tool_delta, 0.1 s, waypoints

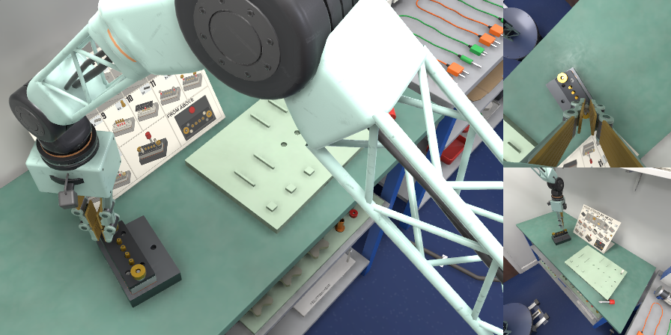R -278 912 560, 0 100 0, -99 0 11, 12. Camera 1041, 0 79 61, 100 0 0

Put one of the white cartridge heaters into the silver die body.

R500500508500500500488
